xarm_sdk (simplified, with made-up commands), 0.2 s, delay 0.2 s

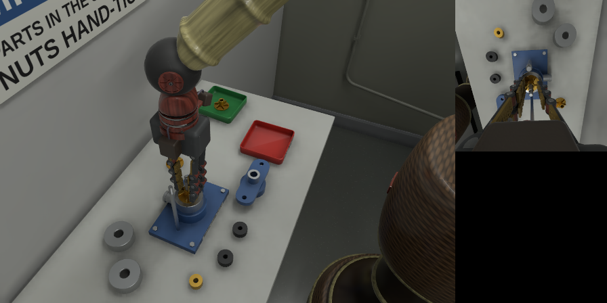R 544 380 102, 0 1 -100, 98 18 0, 28. Camera 229 692 670, 39 -56 -73, -82 -57 0
arm.set_servo_cartesian([544.4, 380.1, 101.9, 179.7, -0.5, 100.2])
arm.set_gripper_position(180)

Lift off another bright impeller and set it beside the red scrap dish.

arm.set_servo_cartesian([544.0, 380.0, 101.9, 179.8, -0.5, 100.2])
arm.set_gripper_position(71)
